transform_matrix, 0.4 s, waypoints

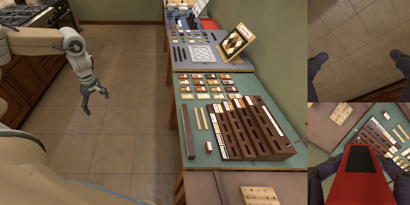R 448 -206 544, 19 -2 -98, 34 94 5, 34, tips 0 -25 145, 0 26 146. L 344 509 300, 0 1 -100, -100 -2 0, 101, tips 0 59 146, 0 -59 147. Base. Camera 84 43 829, 57 35 -74, 52 -86 0
right matrix: -0.922 0.336 0.193 0.448 0.339 0.941 -0.022 -0.206 -0.189 0.045 -0.981 0.544; gripper: 0.034; thumb: 0.000 -0.025 0.145; index: 0.000 0.026 0.146
left matrix: 0.016 -1.000 0.000 0.344 -1.000 -0.016 0.007 0.509 -0.007 0.000 -1.000 0.300; gripper: 0.101; thumb: 0.000 0.059 0.146; index: 0.000 -0.059 0.147
base: 0.000 0.000 0.000

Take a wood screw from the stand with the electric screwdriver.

right matrix: -0.960 0.140 0.242 0.448 0.145 0.989 0.001 -0.155 -0.240 0.036 -0.970 0.638; gripper: 0.020; thumb: 0.000 0.013 0.124; index: 0.000 -0.028 0.110
left matrix: 0.016 -1.000 0.000 0.344 -1.000 -0.016 0.007 0.509 -0.007 -0.001 -1.000 0.300; gripper: 0.102; thumb: 0.000 0.058 0.146
